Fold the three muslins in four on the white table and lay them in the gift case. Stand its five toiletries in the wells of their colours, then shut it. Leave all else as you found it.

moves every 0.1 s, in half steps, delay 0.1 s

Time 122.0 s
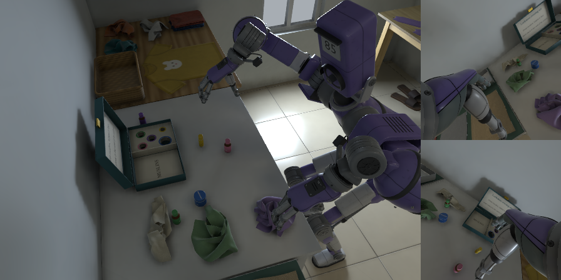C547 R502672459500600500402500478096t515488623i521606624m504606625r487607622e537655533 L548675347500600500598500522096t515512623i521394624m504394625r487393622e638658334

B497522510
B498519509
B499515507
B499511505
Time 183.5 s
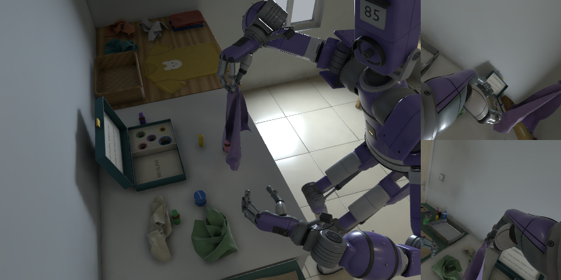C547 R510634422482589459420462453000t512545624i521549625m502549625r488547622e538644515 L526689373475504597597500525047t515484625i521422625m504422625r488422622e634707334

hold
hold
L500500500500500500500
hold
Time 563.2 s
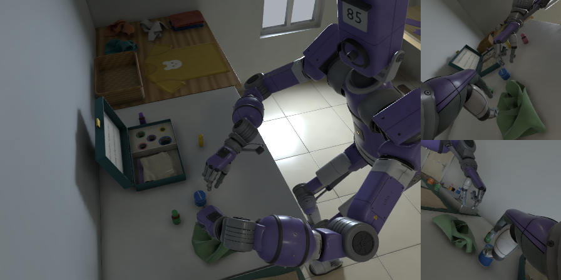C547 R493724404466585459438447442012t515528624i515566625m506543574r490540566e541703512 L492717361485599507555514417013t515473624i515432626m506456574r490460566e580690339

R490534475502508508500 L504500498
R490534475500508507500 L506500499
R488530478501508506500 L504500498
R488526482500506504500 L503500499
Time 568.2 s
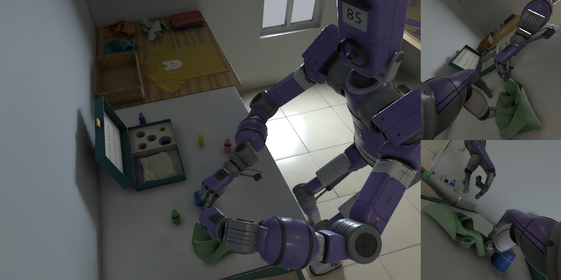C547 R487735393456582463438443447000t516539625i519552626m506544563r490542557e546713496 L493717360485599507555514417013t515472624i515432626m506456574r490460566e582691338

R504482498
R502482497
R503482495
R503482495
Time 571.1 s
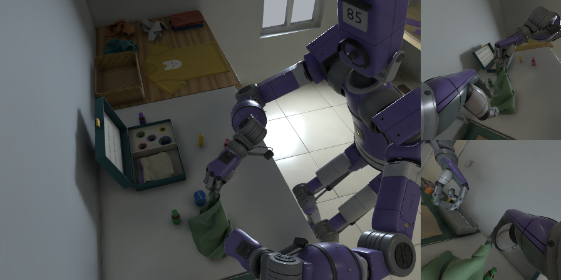C547 R495696378465586463441449437000t506549622i518541622m506546563r489543556e530693482 L514700340505593536580517442013t515472624i515432626m506456574r490460566e594684327

R502438497 L507488500515494488500
R504438498 L504490500515494488500
R504438498e485458486 L503490499513494487500
R504436498 L503490499513494487500
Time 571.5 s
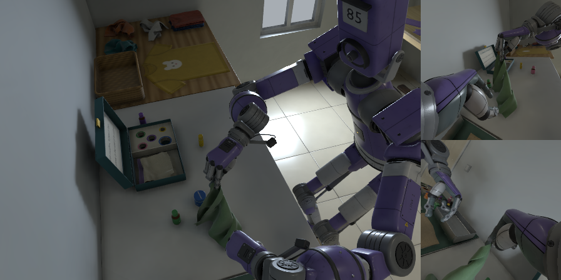C547 R496683377466586463441450437000t506549622i518540622m506546563r489543556e527686479 L515697340512588546584516449013t515472624i515432626m506456574r490460566e594683326

R503436499 L503492499513494487500
R503436499 L503494499513496487500
R503436499 L501494498514496485500
R502436501 L500496500516494486500
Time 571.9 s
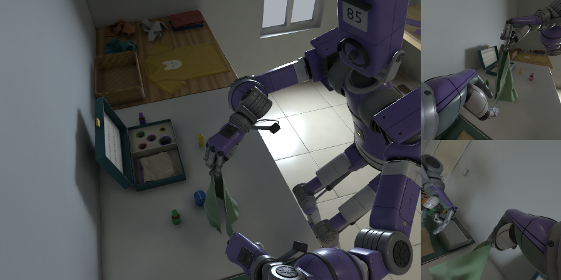C547 R496668377466586463441450436000t506549622i518540622m506546563r489543556e524677476 L516694340518581555588512454013t515472624i515432626m506456574r490460566e592682327

R500436504500502500500 L499496502518492488500
R500434507 L498496503518492488500
R501432510500502500500e493448493 L497496505516494486500
R500436514500504500500 L496496507516494486500
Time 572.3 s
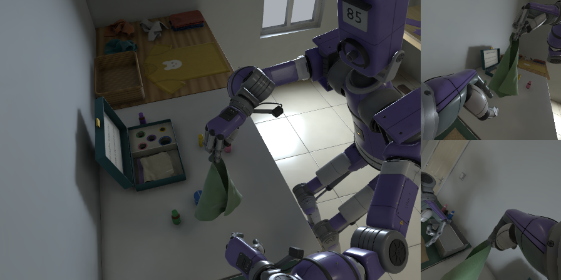C547 R497654378466586463441450437000t506549622i518540622m506546563r489543556e523668473 L516693341523571566591509460013t515472624i515432626m506456574r490460566e590682328

R498438518 L496496509518492488500
R498446518501504498500 L497496512518492488500
R500454519 L497496512518492488500
R497458527503504499500 L493496515519492489500
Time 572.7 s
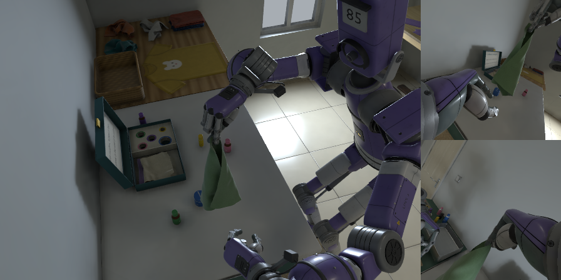C547 R496641381465587464439450438000t506549622i519540622m506546563r489543556e522659472 L516692343525560576594504465013t515472624i515432626m506456574r490460566e589683329

R495460537503506499500 L490494520518492490500
R495464544502508497500 L486492525519492489500
R495468549502508497500 L485492526519490489500
R494474551504506498500 L484494528521490490500e505514503
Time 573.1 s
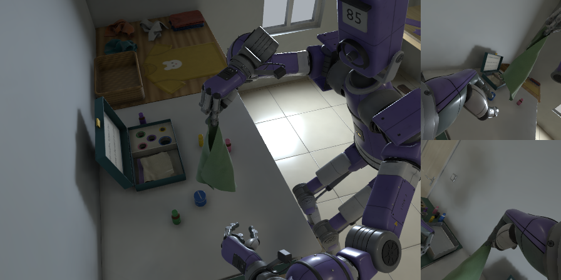C547 R496632389465588467436452440000t506549622i519540622m506546563r489543556e521653474 L514690348525546585596500472013t515472624i515432626m506456574r490460566e588686330

R492480549504506498500 L484494528520492491500
R492486545502506497500 L485496526518492490500
R493492541502508497500 L485498526515494491500
R493496536502508497500 L486500525513496494500
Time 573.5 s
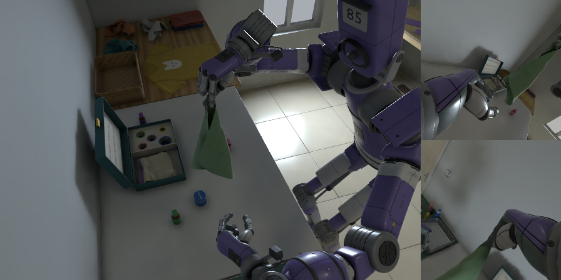C547 R494627400465589470432454442000t506549622i519540622m506546563r489543556e521650480 L510688354522531593597497478013t515472624i515432626m506456574r490460566e589689332

R493496536501506498500 L486498525512496496500
R493496536504506498500 L486498525513496494500
R492496535504506498500 L486500525513496494500
R493498533502506497500 L486500525512496496500
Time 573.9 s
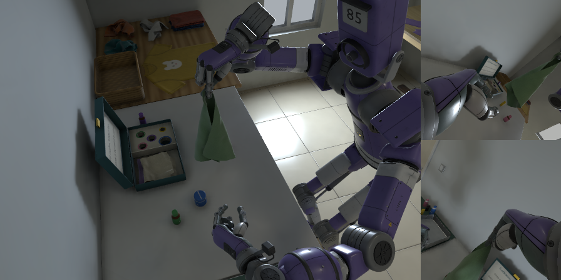C547 R493627408466590474428457445000t506549622i519540622m506546563r489543556e521649485 L507687360520520596598494480013t515472624i515432626m506456574r490460566e588693334

R493498533502508497500e501496524 L486500525512496496500
R493498533501508498500e501494527 L485502526513496494500
R493500529501506498500 L488502523512496493500
R495500516 L493500515507498497500
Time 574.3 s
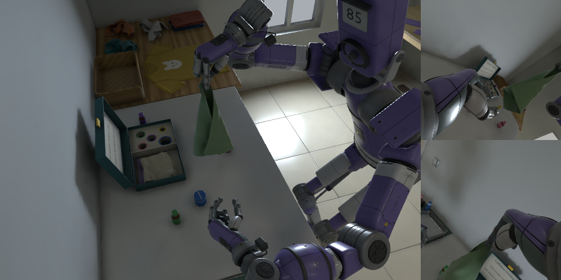C547 R491626416466591477425459449000t506549622i519540622m506546563r489543556e521648490 L504687365518510598598492483013t515472624i515432626m506456574r490460566e588696337

L498500503
hold
hold
hold
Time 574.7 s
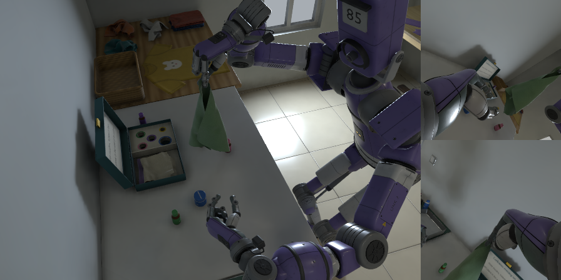C547 R490626418466591477424459450000t506549622i519540622m506546563r489543556e521648491 L503687367517507598598492483013t515472624i515432626m506456574r490460566e588697338

hold
hold
hold
hold
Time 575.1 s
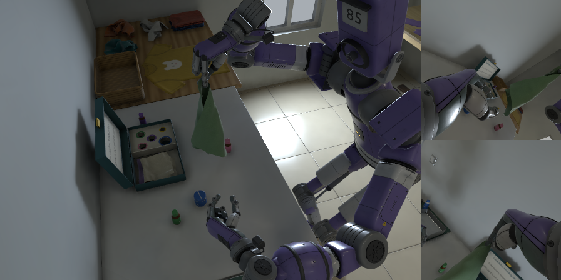C547 R490626418466591477424459450000t506549622i519540622m506546563r489543556e521648491 L503687367517507598598492483013t515472624i515432626m506456574r490460566e588697338

hold
hold
hold
hold
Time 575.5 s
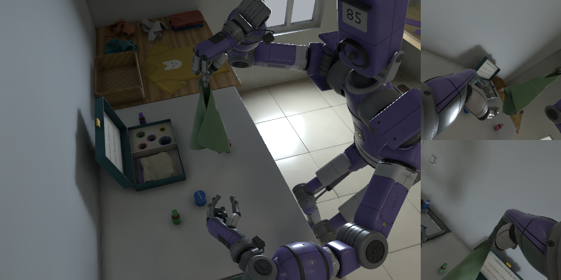C547 R490626418466591477424459449000t506549622i519540622m506546563r489543556e521648491 L503687367517507598598492483013t515472624i515432626m506456574r490460566e588697338

hold
hold
hold
hold
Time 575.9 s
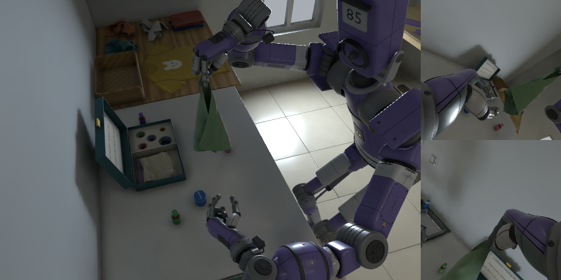C547 R490626418466591477424459449000t506549622i519540622m506546563r489543556e521648491 L503687367517507598598492483013t515472624i515432626m506456574r490460566e588697338

hold
hold
hold
hold
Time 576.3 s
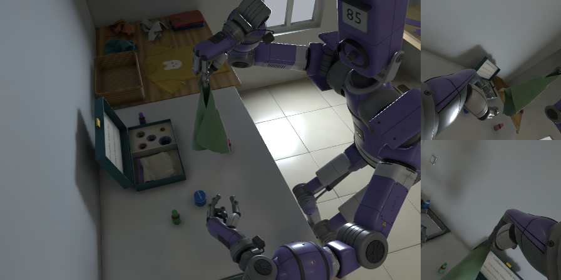C547 R490626418466591477424459449000t506549622i519540622m506546563r489543556e521648491 L503687367517507598598492483013t515472624i515432626m506456574r490460566e588697337

hold
hold
hold
hold
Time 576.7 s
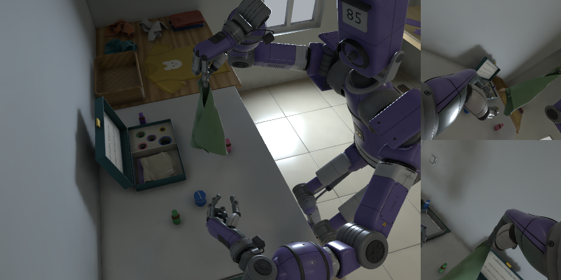C547 R490626418466591477424459449000t506549622i519540622m506546563r489543556e521648491 L503687367517507598598492483013t515472624i515432626m506456574r490460566e588697337

hold
hold
hold
hold
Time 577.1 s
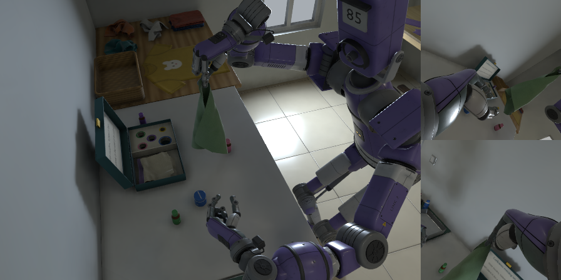C547 R490626418466591477424459449000t506549622i519540622m506546563r489543556e521648491 L503687367517507598598492483013t515472624i515432626m506456574r490460566e588697337

hold
hold
hold
hold
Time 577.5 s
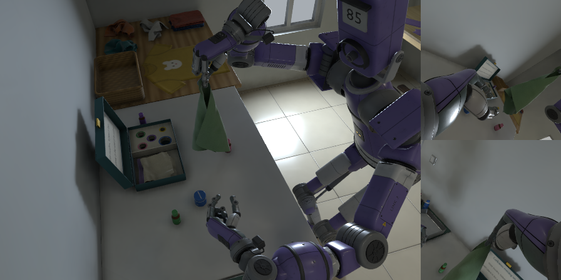C547 R490626418466591477424459449000t506549622i519540622m506546563r489543556e521648491 L503687367517507598598492483013t515472624i515432626m506456574r490460566e588697337

hold
hold
hold
hold
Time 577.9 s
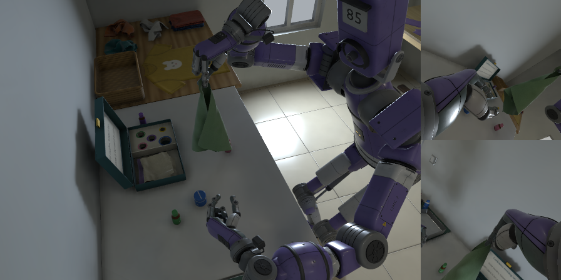C547 R490626418466591477424459449000t506549622i519540622m506546563r489543556e521648491 L503687367517507598598492483013t515472624i515432626m506456574r490460566e588697337

hold
hold
hold
hold
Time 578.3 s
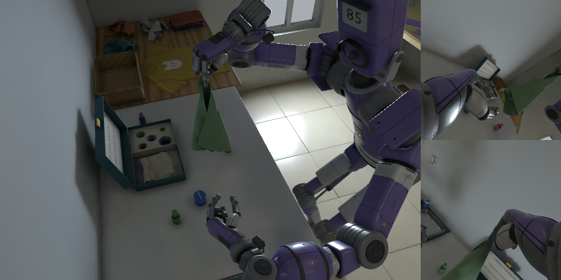C547 R490626418466591477424459449000t506549622i519540622m506546563r489543556e521648491 L503687367517507598598492483013t515472624i515432626m506456574r490460566e588697337

hold
hold
hold
hold
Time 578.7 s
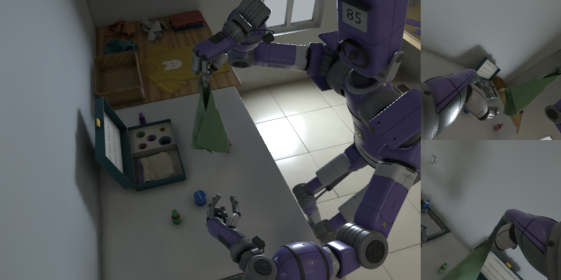C547 R490626418466591477424459449000t506549622i519540622m506546563r489543556e521648491 L503687367517507598598492483013t515472624i515432626m506456574r490460566e588697337

hold
hold
hold
hold
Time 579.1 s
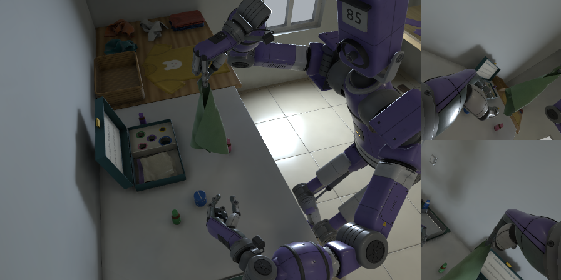C547 R490626418466591477424459449000t506549622i519540622m506546563r489543556e521648491 L503687367517507598598492483013t515472624i515432626m506456574r490460566e588697337

hold
hold
hold
hold
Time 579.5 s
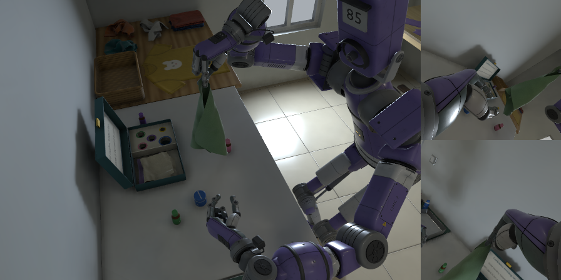C547 R490626418466591477424459449000t506549622i519540622m506546563r489543556e521648491 L503687367517507598598492483013t515472624i515432626m506456574r490460566e588697337

hold
hold
hold
hold
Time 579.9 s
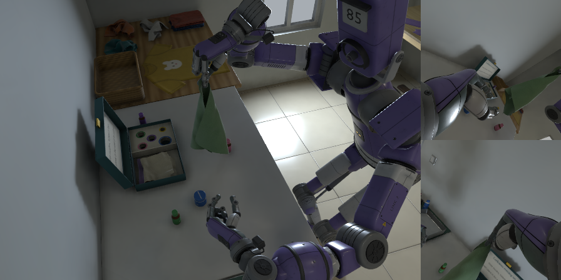C547 R490626418466591477424459449000t506549622i519540622m506546563r489543556e521648491 L503687367517507598598492483013t515472624i515432626m506456574r490460566e588697337

hold
hold
hold
hold
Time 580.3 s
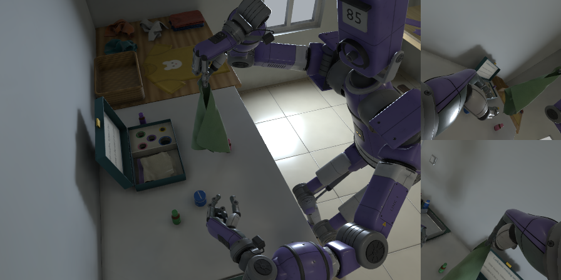C547 R490626418466591477424459449000t506549622i519540622m506546563r489543556e521648491 L503687367517507598598492483013t515472624i515432626m506456574r490460566e588697337

hold
hold
hold
hold
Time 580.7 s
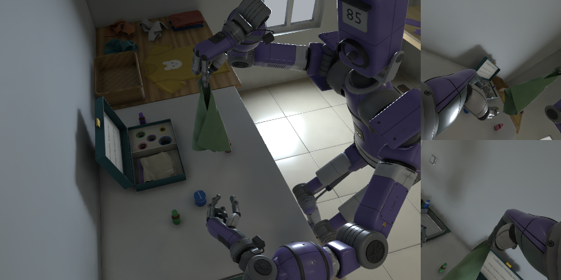C547 R490626418466591477424459449000t506549622i519540622m506546563r489543556e521648491 L503687367517507598598492483013t515472624i515432626m506456574r490460566e588697337

hold
hold
hold
hold
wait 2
